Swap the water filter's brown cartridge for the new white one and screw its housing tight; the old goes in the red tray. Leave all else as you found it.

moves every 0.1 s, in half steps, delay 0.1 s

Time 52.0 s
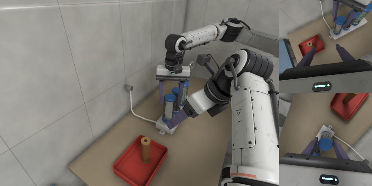C532 R529601394500600500400500496066e595531431 L529586350471586542582500557090e534564258

R501500502500390500500
R500500500500392500500
R500500500500392500500
R500500500500392500500
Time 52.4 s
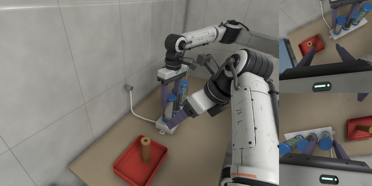C532 R529601394500600500436500423066e595533431 L529586350471586542582500557090e534564257

R500500500500392500500
R500500500502398499500
R500498500500438500500
R500500500500478500500
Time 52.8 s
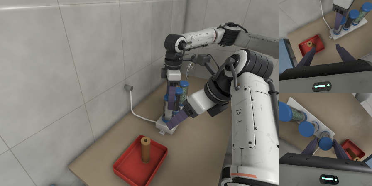C532 R529600394501600500507500400066e594535431 L529586350471586542582500557090e534564257

hold
R500500500500500500478
hold
hold
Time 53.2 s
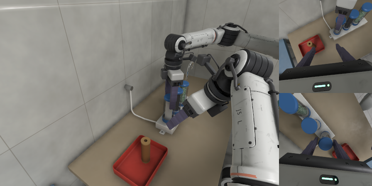C532 R529600394501600500511500401066e594535431 L529586350471586542582500557090e534564257

hold
R500500500500508500500
R500500500500548500500e502490499
R500502500500588500500
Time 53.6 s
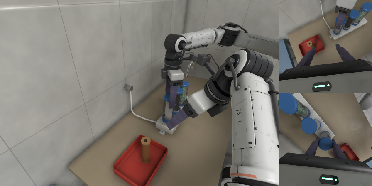C532 R529600394501600500503500400054e594534431 L529586350471586542582500557090e534564257

R500502500500606500500
R500502500500608500500
R500502500500608500500
R500502500500608500500
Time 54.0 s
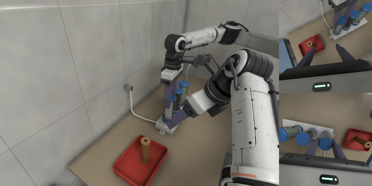C532 R529600394500600500431500428054e595532431 L529586350471586542582500557090e534564257

R500502500500610500500e500486496
R500502500500610500500
R500502500500608500500
R500502500500608500500
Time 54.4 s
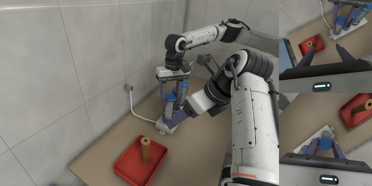C532 R529601394500600500400500502054e595529431 L529586350471586542582500557090e534564257

R500502500500608500500
R500502500499608498500e501484493
R500502500499610498500
R500502500499610498500
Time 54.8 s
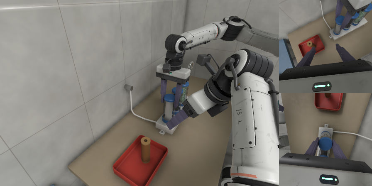C532 R529601394500600500434500575054e595526429 L529586350471586542582500557090e534564257

R500502500499608498500
R500502500499608498500
R500502500500610500500
R500502500500610500500
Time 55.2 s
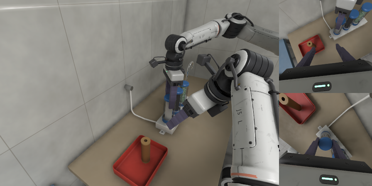C532 R529601394500600500512500599054e596523428 L529586350471586542582500557090e534564257

R500502500498608501500e502482490
R500502500498608501500
R500502500498608501500
R499502498498608501500
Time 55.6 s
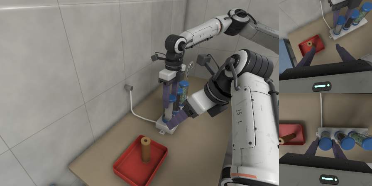C532 R529601394500600501581500558054e596520425 L529586350471586542582500557090e534564257

R499502498498610501500
R499502498498610501500
R499502498498608501500
R499502498500600500500e503480483
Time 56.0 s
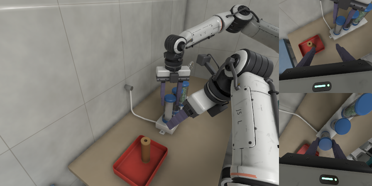C532 R529601394500600500598500479054e596516423 L529586350471586542582500557090e534564258

R499502498500562500500
R499502498500522500500
hold
hold
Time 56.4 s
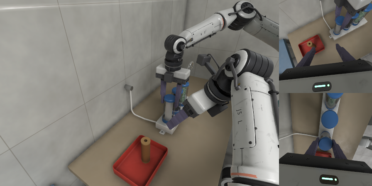C532 R529601394501600500582500443054e596515421 L529586350471586542582500557090e534564257

R500502500500498500512
hold
hold
hold
hold
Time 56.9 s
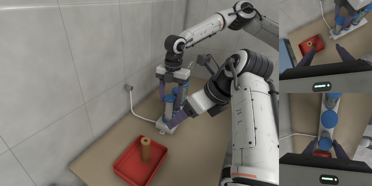C532 R529602394501600500583500444066e596515421 L529586350471586542582500557090e534564257

hold
R500498500501492502500
R500498500500454500500
R500500500500412500500
R498502501500394500500
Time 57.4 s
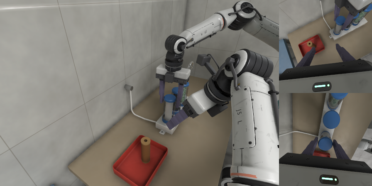C532 R529601394500600500594500466066e596516423 L529586350471586542582500557090e534564257

R500500500500392500500
R500500500500392500500
R500500500500392500500
R498500501500392500500
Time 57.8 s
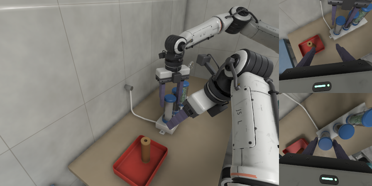C532 R529601394500600500589500546066e596521426 L529586350471586542582500557090e534564257

R500500500500392500500e500512509
R500500500500392500500
R500500500500392500500
R500500500500392500500
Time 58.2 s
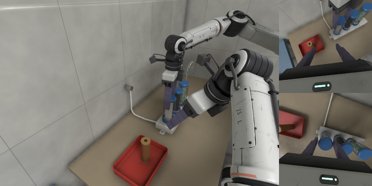C532 R529601394500600500526500597066e595524428 L529586350471586542582500557090e534564257

R500500500500390500500
R500502500500390500500
R500500500500392500500
R500500500500392500500e500508504
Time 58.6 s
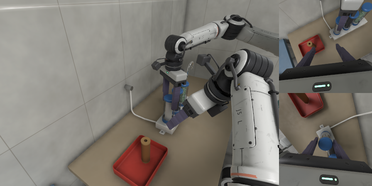C532 R529601394500600500446500584066e595528430 L529586350471586542582500557090e534564257

R500500500500392500500
R500502500500392500500
R500502500499392498500
R500500500500390500500
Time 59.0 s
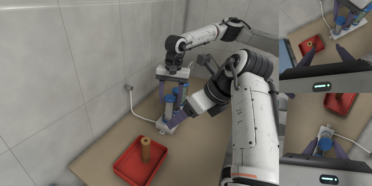C532 R529602394500600500401500517066e595530430 L529586350471586542582500557090e534563257

R502500499500390500500
R501500502500392500500
R498500501500392500500
R500500500500392500500e500504500
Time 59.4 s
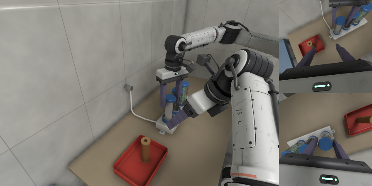C532 R529601394500600500421500438066e594533431 L529586350471586542582500557090e534563257

R501500497500392500500
R500498500500392500500
R500500500500398500500
R500500500500436500500
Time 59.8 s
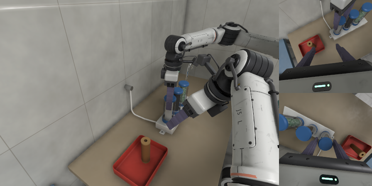C532 R529601394500600500492500400066e594535431 L529586350471586542582500557090e534564257

hold
hold
R500502500501500502478
hold
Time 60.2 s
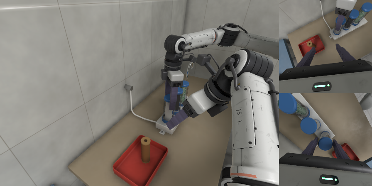C532 R529601394500600500510500401066e594535432 L529586350471586542582500557090e534564257

hold
hold
hold
hold
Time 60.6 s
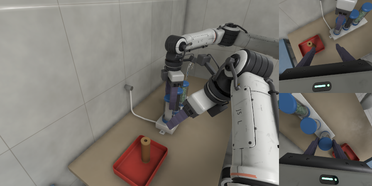C532 R529602394500600500511500401054e594535432 L529586350471586542582500557090e534564257

R500500500499508498500
R500500500499546498500
R500500500500588500500
R500500500500606500500
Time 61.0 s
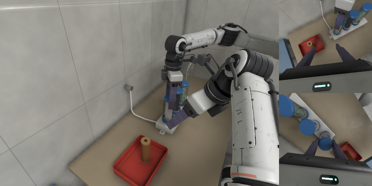C532 R529602394500600500486500401054e594534432 L529586350471586542582500557090e534564257

R500500500499608498500e500488496
R500500500499608498500
R500500500499608498500
R500500500499608498500
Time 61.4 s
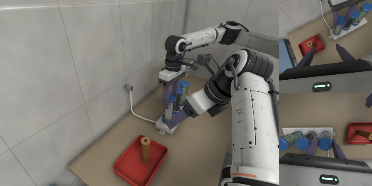C532 R529602394500600500418500443054e595532431 L529586350471586542582500557090e534564257

R500500500500610500500
R500500500500610500500e503484497
R500500500498608501500
R500500500498608501500
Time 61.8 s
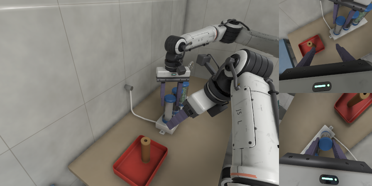C532 R529602394500600500403500523054e595529430 L529586350471586542582500557090e534563257

R500500500498608501500
R500500500498608501500
R500500500498610501500
R500500500498610501500e505482496
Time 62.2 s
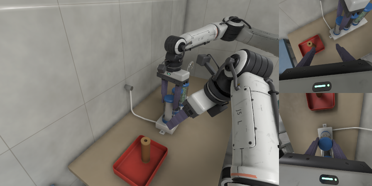C532 R529602394500600500451500587054e595527429 L529586350471586542582500557090e534563257

R500500500498608501500
R500500500500608500500
R500500500500608500500
R500500500501608502500
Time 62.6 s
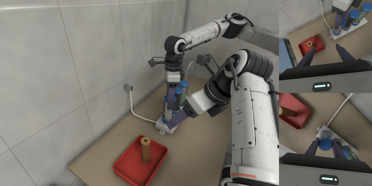C532 R529602394500600500532500595054e595524427 L529586350471586542582500557090e534564257

R500500500501608502500
R500500500500608500500e503478488
R500500500500606500500
R500500500500586500500
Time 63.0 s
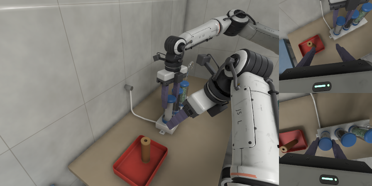C532 R529602394500600500591500541054e596520425 L529586350471586542582500557090e534564257

R500500500500564500500
R500500500500556500500
R500500500500554500500
R500500500500554500500
